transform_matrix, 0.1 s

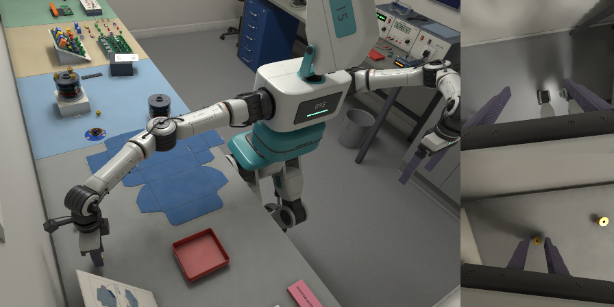R 207 -812 29, 0 0 -100, -97 26 0, 35. L 490 155 235, 0 0 -100, 0 -100 0, 128. Base. Camera 783 -825 948, -59 44 -68, 50 86 11
right matrix: -0.257 -0.966 -0.002 0.207 -0.966 0.257 0.002 -0.812 -0.002 0.003 -1.000 0.029; gripper: 0.035
left matrix: 1.000 0.001 0.000 0.490 0.001 -1.000 -0.001 0.155 0.000 0.001 -1.000 0.235; gripper: 0.128
base: 0.000 0.000 0.000

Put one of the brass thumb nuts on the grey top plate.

right matrix: -0.256 -0.967 0.000 0.208 -0.967 0.256 0.002 -0.812 -0.002 0.000 -1.000 0.026
left matrix: 1.000 0.001 0.000 0.491 0.001 -1.000 -0.001 0.155 0.000 0.001 -1.000 0.235
